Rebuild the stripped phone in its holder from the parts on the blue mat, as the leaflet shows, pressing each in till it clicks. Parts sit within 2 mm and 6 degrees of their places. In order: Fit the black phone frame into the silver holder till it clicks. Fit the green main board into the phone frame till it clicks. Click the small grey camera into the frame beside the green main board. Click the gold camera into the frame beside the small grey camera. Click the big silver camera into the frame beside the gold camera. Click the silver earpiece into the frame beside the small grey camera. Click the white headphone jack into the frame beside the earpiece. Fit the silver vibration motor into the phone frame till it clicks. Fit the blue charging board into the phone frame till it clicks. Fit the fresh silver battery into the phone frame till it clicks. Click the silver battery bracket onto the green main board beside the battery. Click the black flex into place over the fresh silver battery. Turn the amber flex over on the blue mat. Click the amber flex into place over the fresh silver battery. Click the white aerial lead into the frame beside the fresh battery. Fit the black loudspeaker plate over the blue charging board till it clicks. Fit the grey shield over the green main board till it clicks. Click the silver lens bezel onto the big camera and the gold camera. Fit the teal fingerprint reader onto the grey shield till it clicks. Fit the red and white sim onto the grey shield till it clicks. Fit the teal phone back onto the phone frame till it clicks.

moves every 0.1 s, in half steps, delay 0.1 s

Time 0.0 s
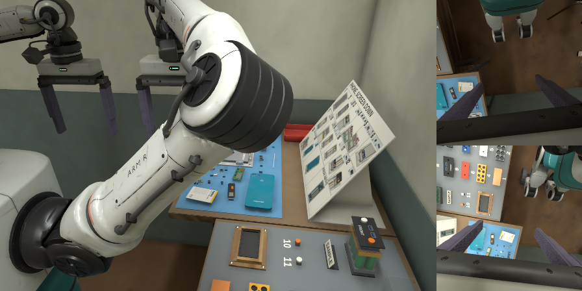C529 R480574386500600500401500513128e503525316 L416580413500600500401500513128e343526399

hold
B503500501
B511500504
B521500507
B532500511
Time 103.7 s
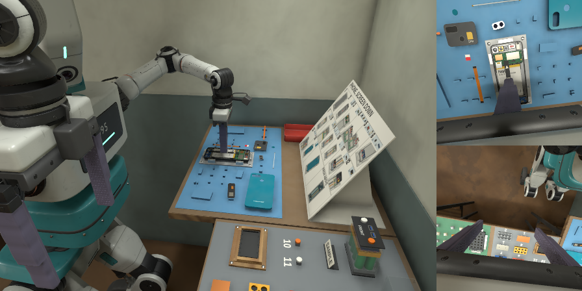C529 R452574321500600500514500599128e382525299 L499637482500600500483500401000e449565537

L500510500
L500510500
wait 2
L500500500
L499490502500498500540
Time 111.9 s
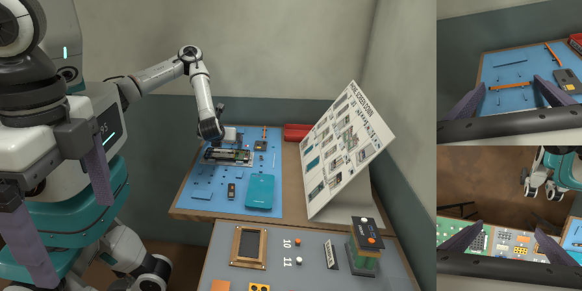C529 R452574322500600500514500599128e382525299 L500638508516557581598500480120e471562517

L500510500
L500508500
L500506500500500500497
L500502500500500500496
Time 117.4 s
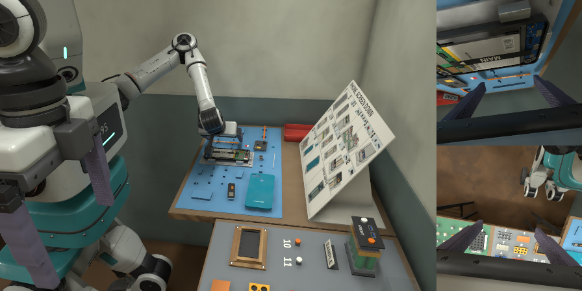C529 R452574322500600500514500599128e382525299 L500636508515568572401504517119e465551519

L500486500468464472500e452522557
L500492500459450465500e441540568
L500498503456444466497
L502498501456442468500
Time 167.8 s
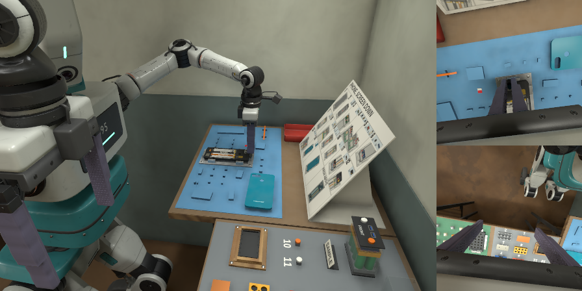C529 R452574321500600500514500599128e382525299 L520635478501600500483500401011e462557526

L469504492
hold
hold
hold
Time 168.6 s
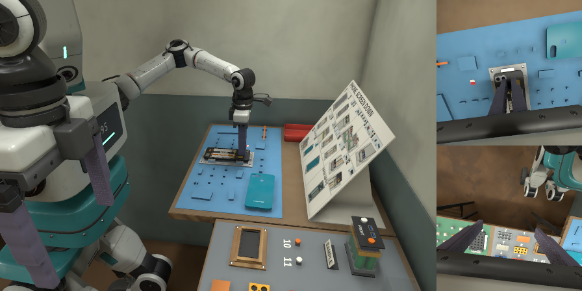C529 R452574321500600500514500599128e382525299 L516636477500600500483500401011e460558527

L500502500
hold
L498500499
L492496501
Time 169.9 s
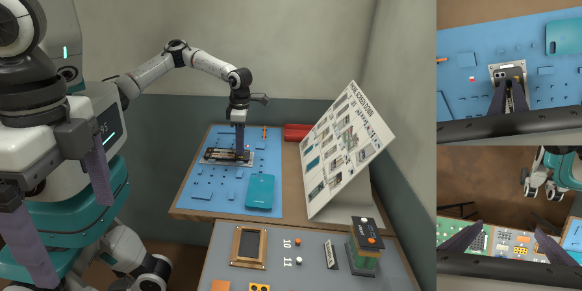C529 R452574321500600500514500599128e382524299 L514635478500600500483500401011e459558528

L500500500500500500497
hold
L500500500500500500497
hold
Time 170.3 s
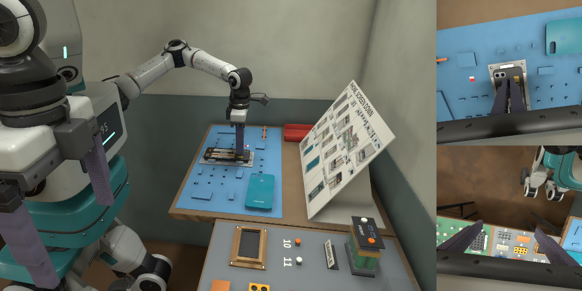C529 R452574321500600500514500599128e382524299 L514635478500600500483500401006e459558528

hold
L500502500
L500506500
L500510500
L500510500
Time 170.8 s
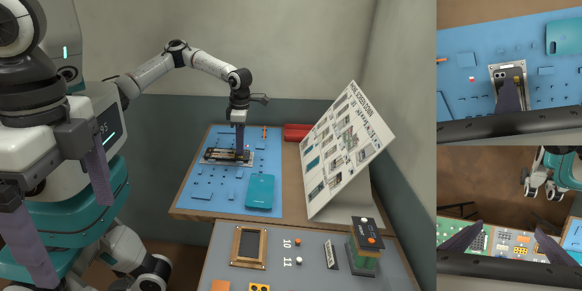C529 R452574321500600500514500599128e382524299 L514636478500600500483500401000e459558528

L500510500
L500510500
hold
hold
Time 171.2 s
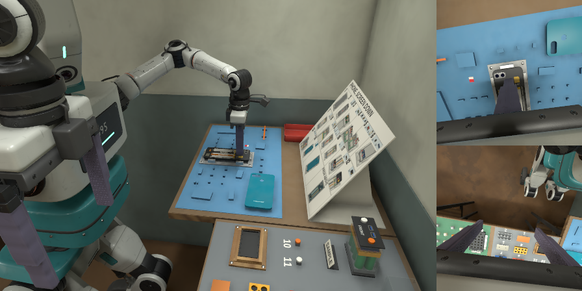C529 R452574321500600500514500599128e382524299 L514636478501600500483500401000e459558528

hold
hold
hold
hold
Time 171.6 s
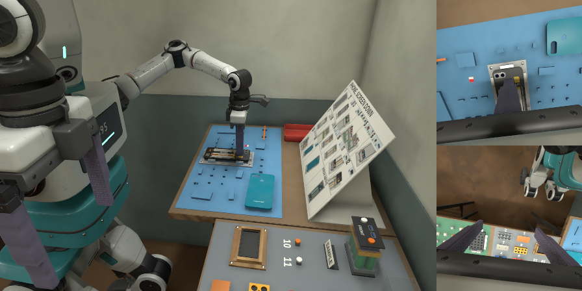C529 R452574321500600500514500599128e382525299 L514636478500600500483500401000e459558528

hold
hold
L500500500
L500490503500500500520
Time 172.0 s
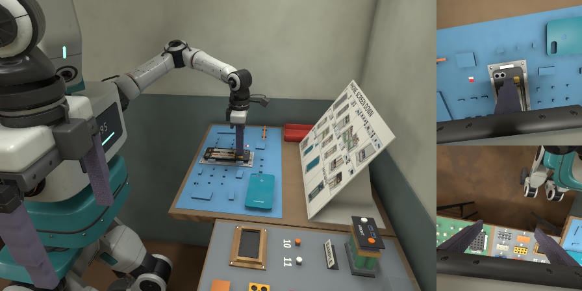C529 R452574321500600500514500599128e382525299 L514636478500600500483500401000e459558528

L503488517
L507492535500502500500
L512500558500504500500
L517502576500506500500
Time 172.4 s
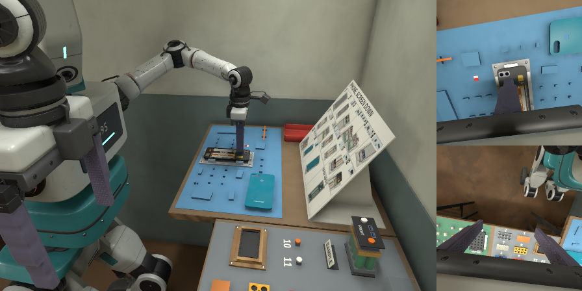C529 R452574321500600500514500599128e382525299 L515635483500600500482500402013e456560531

L516500581500506500500
L516502573500504500500
L512518555502504501500
L507530535
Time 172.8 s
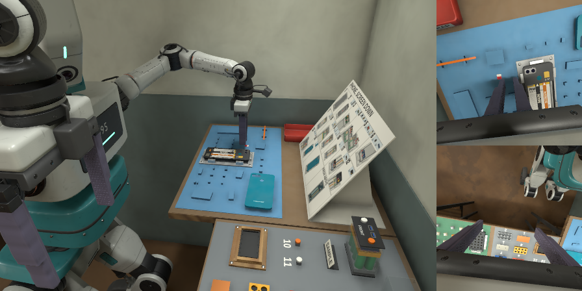C529 R452574321500600500514500599128e382525299 L518635498500600499478500402020e453563535

L504522515
L501506506
hold
L500500500
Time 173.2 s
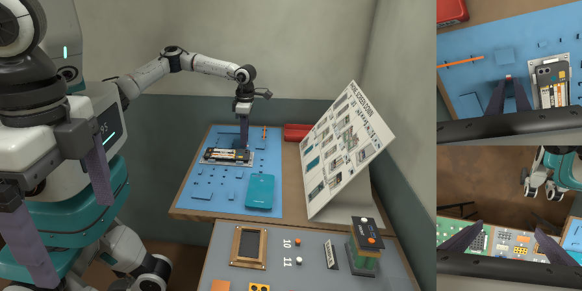C529 R452574321500600500514500599128e382525299 L519639503500600500477500403020e452564535

L501500498
L510502497
L517504497500502500500
L512510497
L504514498
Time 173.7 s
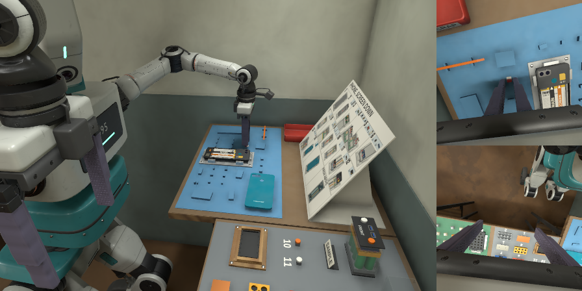C529 R452574321500600500514500599128e382524299 L521640502500600500477500403020e454564534

L502512501
L500510503
L500506507498496499500
L501502513498486499500
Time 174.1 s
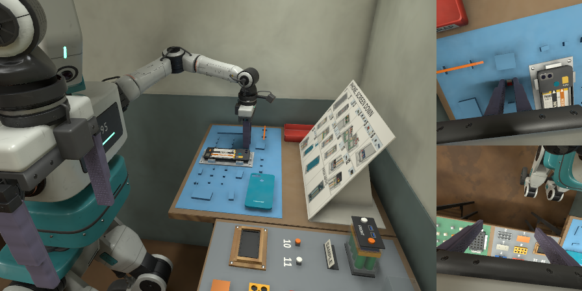C529 R452574321500600500514500599128e382524299 L522642502500600500476500403020e455565534

L500502517500454500500
L499502519502424501500
L491502526502426501500
L483502537500446500500e474518519
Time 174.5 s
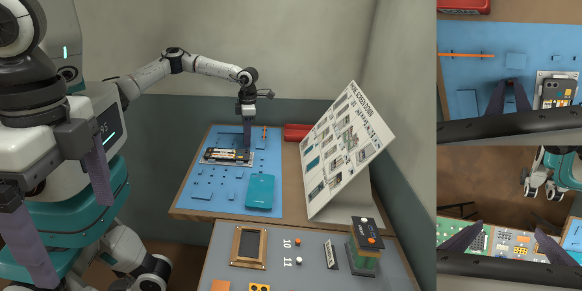C529 R452574321500600500514500599128e382524299 L522642506500600500509500400020e453566535

L478502551500470500500
L477502555500486500500
L480502545500468500500
L485502528500438500500
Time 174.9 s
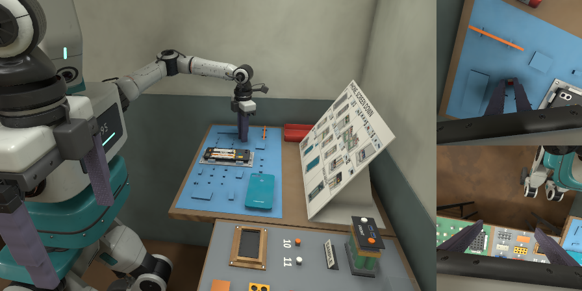C529 R452574321500600500514500599128e382525299 L518642516500600500536500407020e447569539

L486502517502422501500
L485502511502418501500
L479502509500424500500
L469502509500434500500
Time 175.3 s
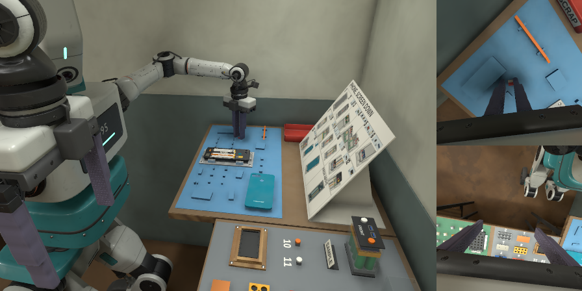C529 R452574321500600500514500599128e382525299 L515642520500600500579500439020e443571542

L463502508499444502500
L457502506499454502500
L448502507499472502500
L438502507
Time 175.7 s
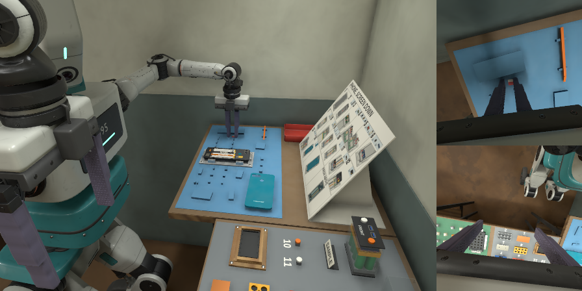C529 R452574321500600500514500599128e382525299 L507642522501600500598499479020e435575545

L434502509
L434502509
L436502510
L440502508e447538501
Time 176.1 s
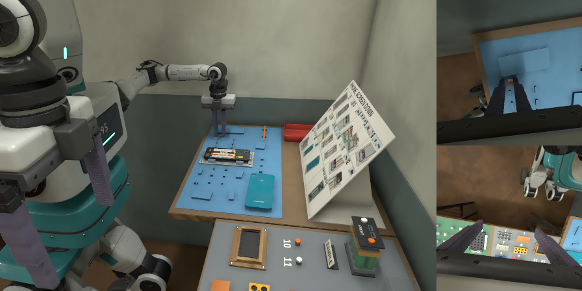C529 R452574321500600500514500599128e382525299 L494642525501600500599499483020e422582548

L454502506e461532499
L469502505e474522499
L480502503e487514498
L489500502e494508498
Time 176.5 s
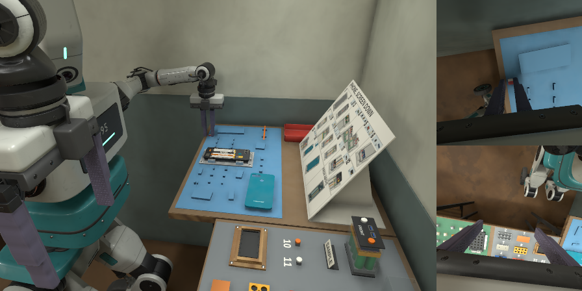C529 R452574321500600500514500599128e382525299 L483642527501600500599499483020e412590548

L497494500
L503488500500502500510
L503490500500514500500
L500496500500530500500
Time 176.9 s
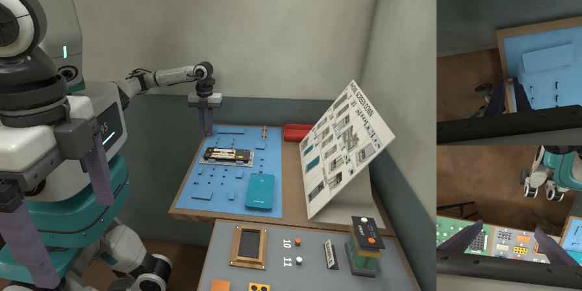C529 R452574321500600500514500599128e382524299 L482641527500600500598500482020e412590548

L497498500500550500500
L497498500500564500500
L496498502500570500500
L494498501500572500500e498508499
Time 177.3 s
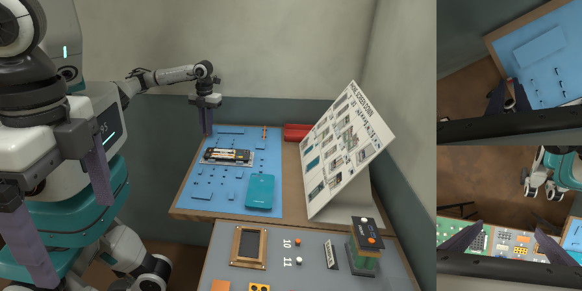C529 R452574321500600500514500599128e382524299 L482640527500600500586500449020e412589548

L494498501500572500500
L497498500500572500500
L496500499500572500500
L496500499500572500500
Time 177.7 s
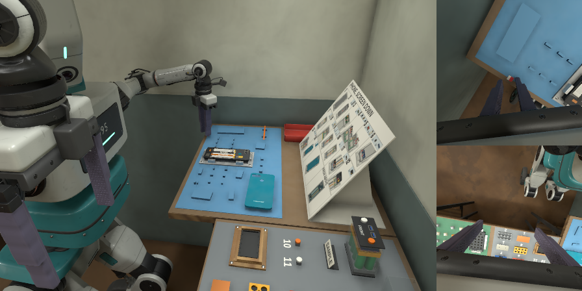C529 R452574321500600500514500599128e382525299 L481640527500600500541500409030e411590548

L496500502500568500500e496508499
L496500502500562500500
L497500500500546500500
L498500499500530500500
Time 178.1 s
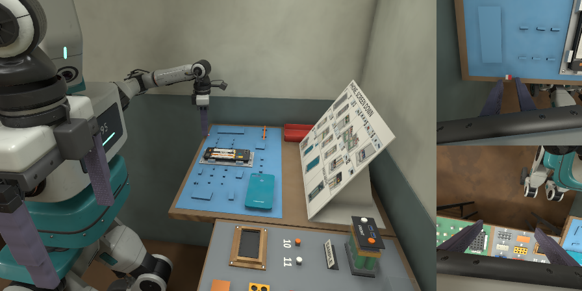C529 R452574321500600500514500599128e382525299 L480640527500600500497500400030e410591548

L500500500500514500500
hold
L500500500500500500500
hold
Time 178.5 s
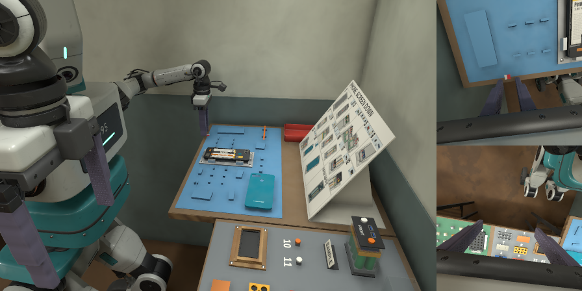C529 R452574321500600500514500599128e382525299 L480640527500600500483500401030e410591548

hold
L498506503
L496514505
L498514503
L499510502
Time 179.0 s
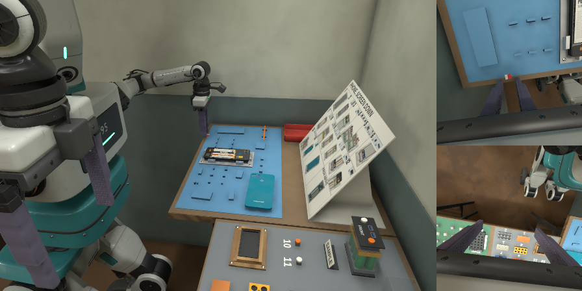C529 R452574321500600500514500599128e382525299 L479642528500600500483500401030e409591548

L503506500
L504504498500500500497
L503502500
hold
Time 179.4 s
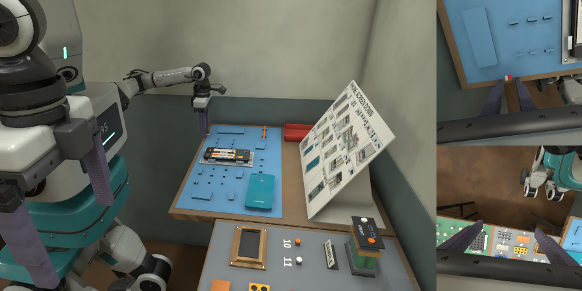C529 R452574321500600500514500599128e382525299 L479643528500600500483500401030e409591548

hold
hold
L500502500500500500497
hold
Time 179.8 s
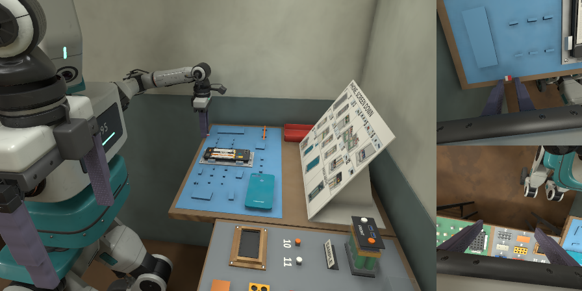C529 R452574321500600500514500599128e382525299 L480643528500600500483500401024e409591548

L500502500500500500497
hold
L500502500500500500497
hold
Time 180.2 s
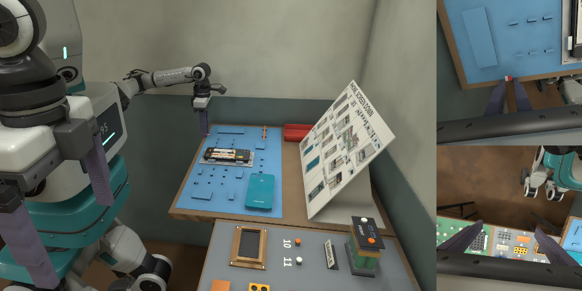C529 R452574321500600500514500599128e382525299 L480643528500600500483500401018e409591548

L500502500500500500497
hold
L500502500500500500497
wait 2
L502500501
L500492500
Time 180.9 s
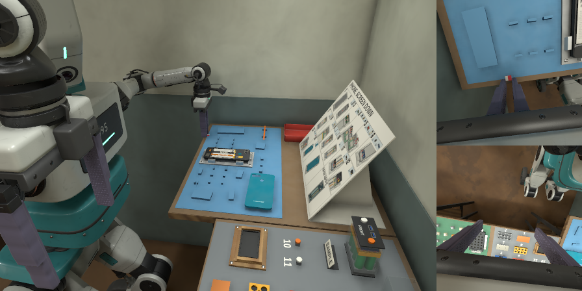C529 R452574321500600500514500599128e382525299 L480643528500600500483500401014e409591548

L502482497500502500500
L512482484500514500500
L525486466500530500500
L540484445500550500500
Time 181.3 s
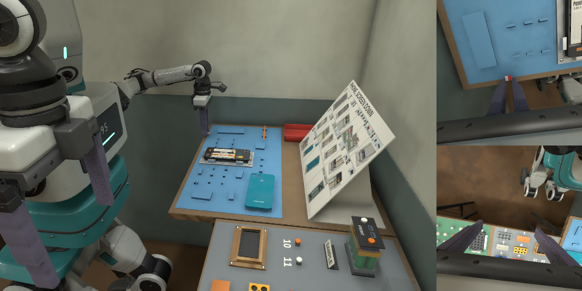C529 R452574321500600500514500599128e382525299 L481640526500600500479500402014e411589548

L553480427500564500500
L558482419500570500500
L557486418500572500500
L556490419498572499500e582446475
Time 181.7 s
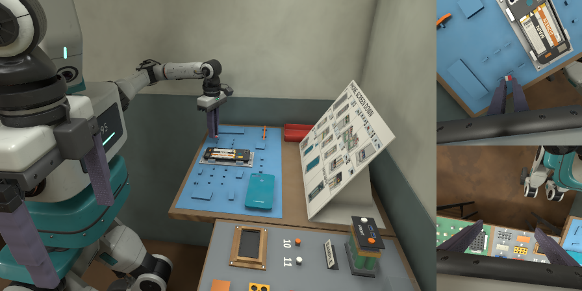C529 R452574321500600500514500599128e382525299 L492636509499600501433500426014e431576546

L557492420498572499500e578446470
L557494420498570499500e580450461
L556500419498570499500
L554502425498568499500
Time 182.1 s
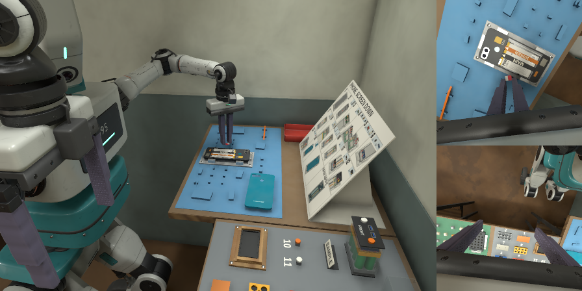C529 R452574321500600500514500599128e382525299 L503634493499600501406500466014e445567540

L549504432498562499500
L537504448498546499500
L525502466498530499500
L512502484498514499500
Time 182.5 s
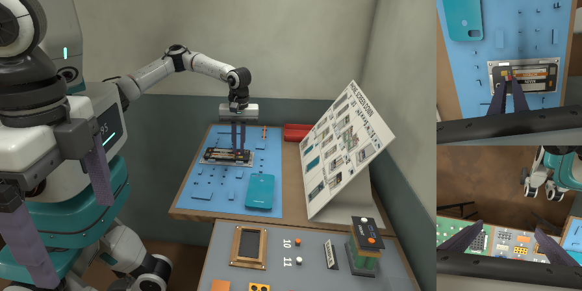C529 R452574321500600500514500599128e382525299 L514635477499600500401499513014e461562528

hold
hold
hold
L500502500
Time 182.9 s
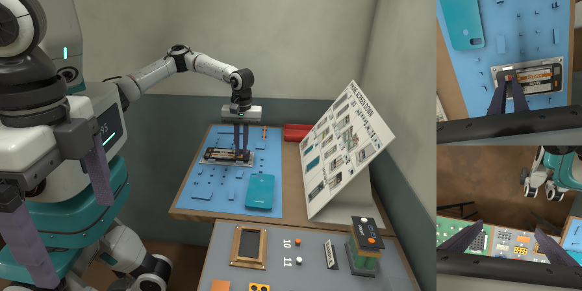C529 R452574321500600500514500599128e382525299 L515635476500600500401500517014e461562528

L500506500500500500505
L499506502
hold
hold
